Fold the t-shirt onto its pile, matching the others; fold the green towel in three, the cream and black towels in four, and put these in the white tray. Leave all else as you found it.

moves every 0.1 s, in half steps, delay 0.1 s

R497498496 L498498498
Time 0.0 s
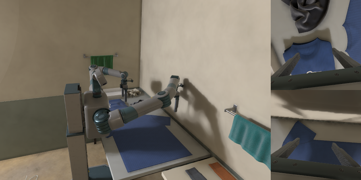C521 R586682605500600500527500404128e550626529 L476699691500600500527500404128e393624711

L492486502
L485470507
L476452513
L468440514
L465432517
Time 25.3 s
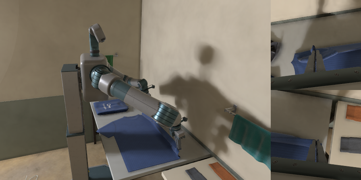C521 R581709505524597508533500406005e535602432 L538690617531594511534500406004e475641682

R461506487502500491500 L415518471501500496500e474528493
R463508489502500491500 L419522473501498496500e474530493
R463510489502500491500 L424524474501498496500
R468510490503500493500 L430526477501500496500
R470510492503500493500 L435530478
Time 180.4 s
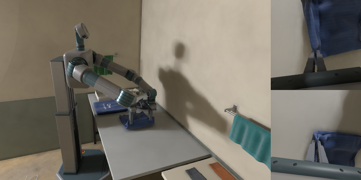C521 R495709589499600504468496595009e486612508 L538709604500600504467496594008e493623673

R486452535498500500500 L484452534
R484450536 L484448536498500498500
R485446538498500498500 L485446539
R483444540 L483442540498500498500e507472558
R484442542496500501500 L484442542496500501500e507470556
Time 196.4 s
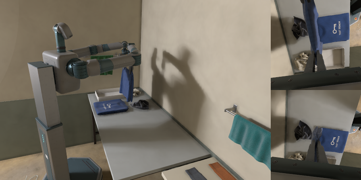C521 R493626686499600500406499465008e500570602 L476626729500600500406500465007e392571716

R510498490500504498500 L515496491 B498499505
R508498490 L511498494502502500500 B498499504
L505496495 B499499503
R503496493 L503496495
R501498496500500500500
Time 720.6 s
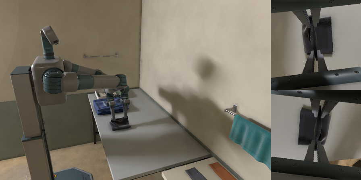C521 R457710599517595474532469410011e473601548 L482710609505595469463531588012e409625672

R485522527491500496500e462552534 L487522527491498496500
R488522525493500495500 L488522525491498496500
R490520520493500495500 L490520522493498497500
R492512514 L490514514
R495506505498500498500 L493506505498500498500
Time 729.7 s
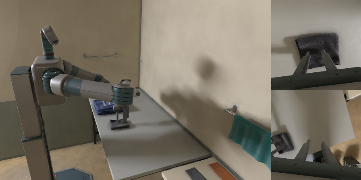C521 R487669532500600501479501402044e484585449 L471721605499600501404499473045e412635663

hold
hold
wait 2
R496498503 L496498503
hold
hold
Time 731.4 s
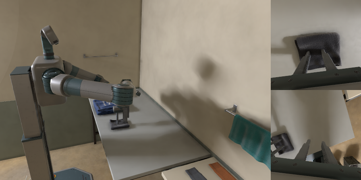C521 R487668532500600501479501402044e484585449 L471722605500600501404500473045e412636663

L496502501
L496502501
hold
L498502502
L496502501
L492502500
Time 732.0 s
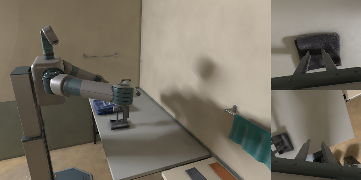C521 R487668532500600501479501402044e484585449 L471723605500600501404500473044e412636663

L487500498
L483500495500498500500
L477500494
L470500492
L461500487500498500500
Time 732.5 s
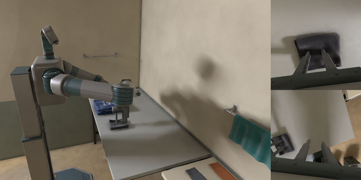C521 R487668532500600501479501402044e484585449 L469723604500600501404500472044e411637663

L452500485
L444502482500496500500
L435500480
L428500477500496500500
L424500476498496500500
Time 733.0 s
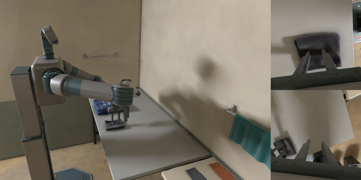C521 R487668532500600501479501402044e484585449 L459723601500600501404500471044e407639665

L424502474498496500500
L424502476498496500500
L426500475500496500500
L433500478500496500500
L439500479
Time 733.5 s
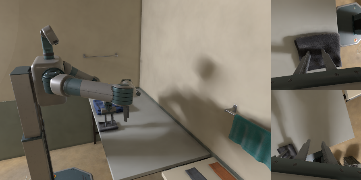C521 R487668532500600501479501402044e484585449 L443723596501600500405501468044e400643668

L448502483
L457502486500498502500
L465502488
L472500491500498500500
L478500494
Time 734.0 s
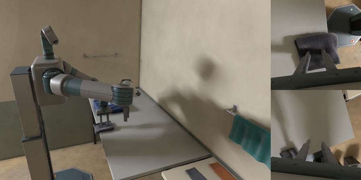C521 R487668532500600501479501402044e484585449 L436723593500600500406500467044e398645668

L485500497498498500500
hold
hold
hold
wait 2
L498486500502500498504
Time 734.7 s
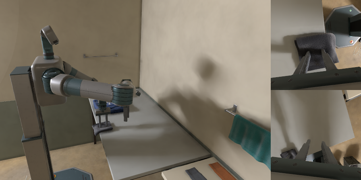C521 R487668532500600501479501402044e484585449 L434723592500600500406500466044e397646668

L498472498503500495510
L498458498503500493500
L495454495502498491510
L489454496506498487500
L480456494508498480514
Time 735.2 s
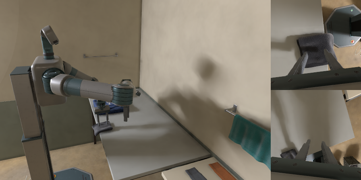C521 R487668532500600501479501402044e484585449 L433717592504600501406504466064e398645669

L466458490511500473500
L452460485514500467514
L443466480515500461500
L441474481516500456512
L448486483516500454500
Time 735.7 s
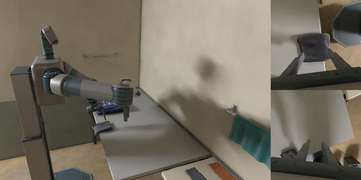C521 R487668532500600501479501402044e484585449 L426710589525596510410527467104e397648667

L457500486516500454510
L465510486514500457500
L473518489514500459507
L478522490513500461500e436568463
L482526493514500465504e415572471
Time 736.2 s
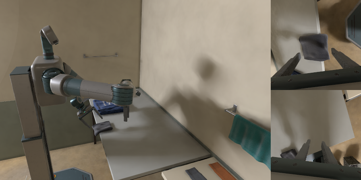C521 R487668532500600501479501402044e484585449 L418711587552583520422556471121e393659658

L483528495512500467500e406566479
L487530498510502469503e416550486
L489532498509502474500e420540489
L492532500508502478500e427534492
L494522499505500485500e448522494
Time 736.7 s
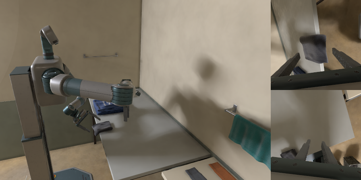C521 R487668532500600501479501402044e484585449 L416717586568569526436573476128e376672653

L496512501
L498504500501500496500
hold
hold
hold
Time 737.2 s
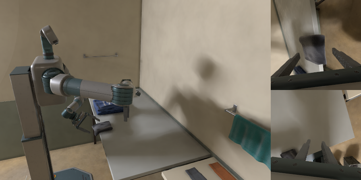C521 R487669532500600501479501402044e484585449 L416719586572564527440577478128e370675652

L502508502e493500503
L507518505e483502507
L514528508e471506510
L520534510e461506509
L527534513e461506509
L534534516e476500511
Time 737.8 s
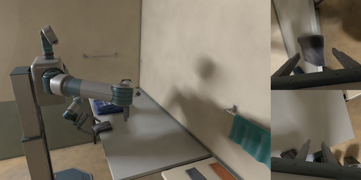C521 R487669532500600501479501402044e484585449 L418723586572564527440576478128e366675653

L538528517
L538524517
L536518516
L531512512
L520506508
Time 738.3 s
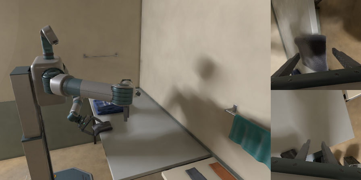C521 R487668532500600501479501402044e484585449 L425729590572564527440577478128e364675654

L511502504
hold
hold
hold
L498494500500500500493
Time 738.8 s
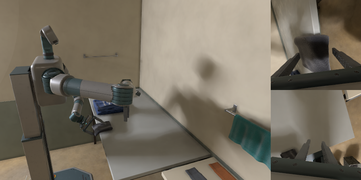C521 R487668532500600501479501402044e484585449 L428730591572564527440577478128e365674655

L498488500500500500485
L496482499
L496480499500500500491
L494480499
L494480499500500498487
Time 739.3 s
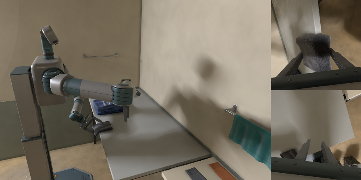C521 R487668532500600501479501402044e484585449 L428728590572565527439576478104e365674655

L491482498
L489482498500500498481
L487480496e504498501
L487480494500500500481
L485482495
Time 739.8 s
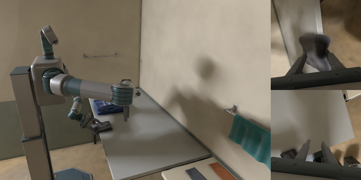C521 R487668532500600501479501402044e484585449 L426724590572564527440577478058e364674655

L482486493500500500484
L480492494
L482498493500500500490
L483504495500500500490
L485506495500500500490
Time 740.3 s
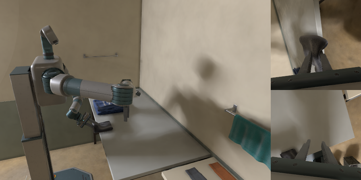C521 R487668532500600501479501402044e484585449 L423723588572564526440577478027e363675654

L487508496500500500490
L491506498500500500496
L493504497
L496502499
L496502499
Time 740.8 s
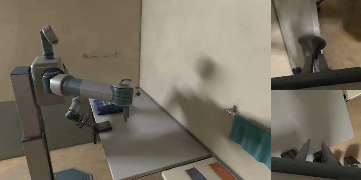C521 R487668532500600501479501402044e484585449 L422724588572564527440577478017e362676654

hold
L498500500500500500492
L498498500500500500492
L498500500500500500493
L498500500500500500493
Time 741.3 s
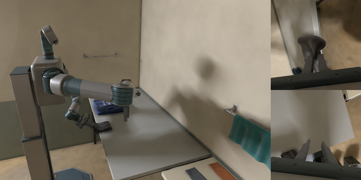C521 R487668532500600501479501402044e484585449 L421724588572564527440577478014e362676654

L498500500500500500494
L498500500500500500494
L498500500500500500494
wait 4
Le517494505
Le540486505
L498498500e560480505
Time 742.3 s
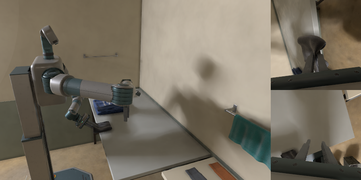C521 R487668532500600501479501402044e484585449 L421724588572564527440577478013e364675654

Le570476503
Le574474502
L500496502e575472500
L507488505498500502500e570468505
L514478510497500505500e555468512
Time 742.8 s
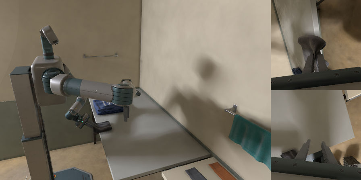C521 R487669532500600501479501402044e484585449 L422724588572564526440577478013e375671654

L518470511497500507500
L523466512497500507500
L525462512499500506500
L527460511499500506500
L529456511497500507500
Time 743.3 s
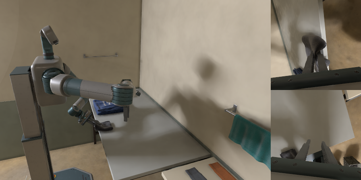C521 R487668532500600501479501402044e484585449 L426718590569568525436573476013e383666657

L529454511497498507500
L531452510497496507500
L535448512497494507500e534470508
L536442509497492507500e539470503
L538438507497490507500e542472498
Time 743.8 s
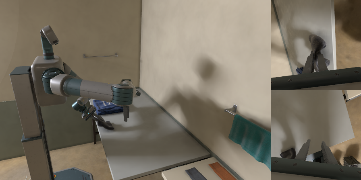C521 R487668532500600501479501402044e484584449 L433708592565572526433570473013e390660659

L537442501495490507500
L535448500497492507500e548472493
L532450498497492507500e591430495
L538444499497490507500e625390492
L545438500496488509500e620382491
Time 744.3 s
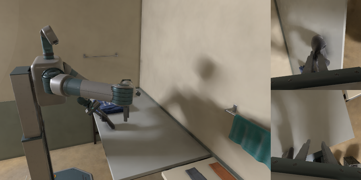C521 R487668532500600501479501402044e484585449 L440698592561575527432566468013e398655658

L553436500496486509500e592400491
L559438499496484509500e573412490
L563442500495482507500e569410487
L565444502497478505500e571400486
L570446503496476503500e568392483
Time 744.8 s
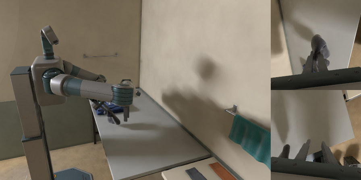C521 R487668532500600501479501402044e484585449 L453685592553579532433562459012e421631655

L574448504496474503500e563386480
L574452504496474503500e559384477
L574454504496474503500e552384476
L574456504496476501500e547382471
L574458504496476501500e541386468
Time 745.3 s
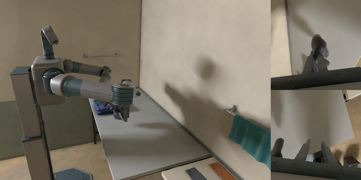C521 R487669532500600501479501402044e484585449 L467677593546580539439560448012e431612651

L572462505496478501500e532402467
L570466503496478501500e525428469
L568470503498480500500
L564474504498480500500
L562476504498482500500
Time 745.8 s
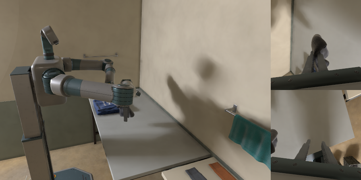C521 R487669532500600501479501402044e484585449 L482670593539581544447558439012e438594644

L558480503498484500500
L555482502498484498500
L551486502498486498500
L549486503498486498500
L547488503498488500500
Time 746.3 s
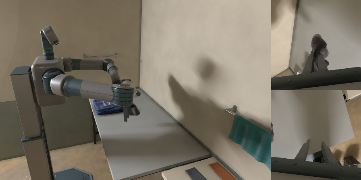C521 R487668532500600501479501402044e484585449 L494667594533582547453558433012e440592639

L545490502498488500500
L541492502498488500500
L529494501
L515496501500494498500
hold
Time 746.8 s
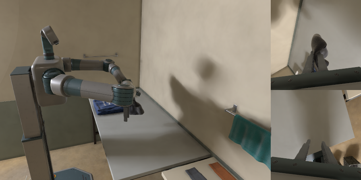C521 R487669532500600501479501402044e484585449 L502666594529582549457557429012e442592634

hold
hold
hold
hold
hold
B501501502
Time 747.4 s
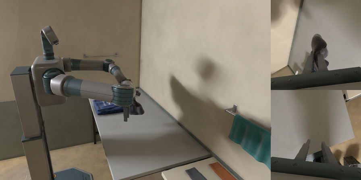C521 R487668532500600501479501402044e484585449 L503666594529582549458557429012e442592634

B505502509
B511504520
B517507531
B523510540
B527513548
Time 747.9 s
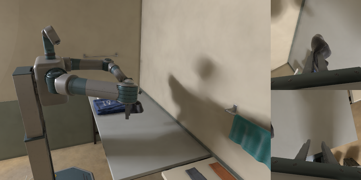C521 R490668543500600501485501401044e493585460 L502665605526582551462557427012e440592642

B531515557
B535517564
B538518569
B540519573
B541520577
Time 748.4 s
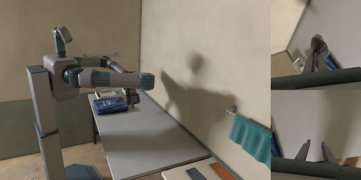C521 R499668591500600501507501400044e519585510 L496666654514582555480557420012e427592676

B542521579
B542521579
B542521578
B540520575
B538519571
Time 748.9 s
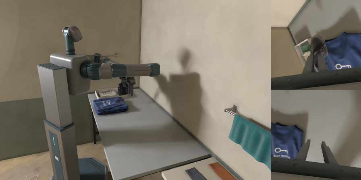C521 R492669654500600500536500407044e535585582 L471666714497582557504557418012e399592714

B535517565
B532515559
B528512551
B523510543
B518508533
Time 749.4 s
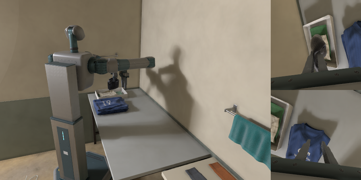C521 R473669701500600500557500418044e533585642 L439666755484582554523557421012e369592737

B513506523
B507503513
hold
hold
L499496496
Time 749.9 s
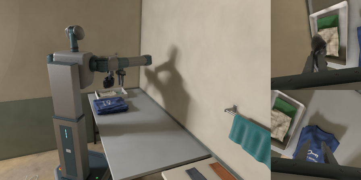C521 R465668715500600500563500423044e529585660 L426666766480582553530557423012e358592743

hold
hold
hold
hold
hold
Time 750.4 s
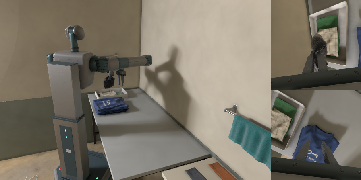C521 R465669715500600500563501423044e529585660 L426666766479582553529557423012e358592743

hold
hold
hold
hold
hold
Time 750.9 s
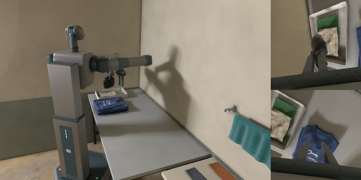C521 R465668715500600501563501423044e529585660 L427666765479582553529557423012e358592743

hold
hold
hold
hold
hold
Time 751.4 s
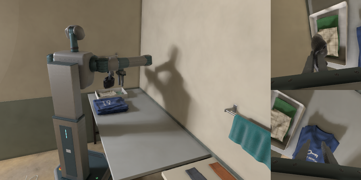C521 R465668715500600500563501423044e529585660 L427666765479582553529557423012e358592743

hold
hold
hold
hold
hold
L493500505
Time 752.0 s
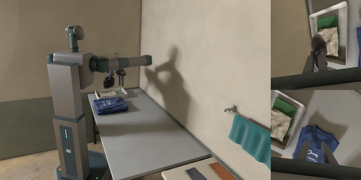C521 R465668715500600500563501423044e529585660 L427666765479582553529557423012e358592743

L488502512502500500500
L483506518
L482508522504498499500
L482508524504498499500
L481510526
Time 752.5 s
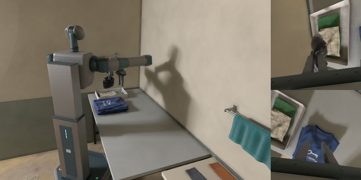C521 R465668715500600500563501423044e529585660 L425667768479582554529558424012e356593743

L481512526504500501500
L479514528504500501500
L477516531506500501500
L478518535
L479520537506500501500
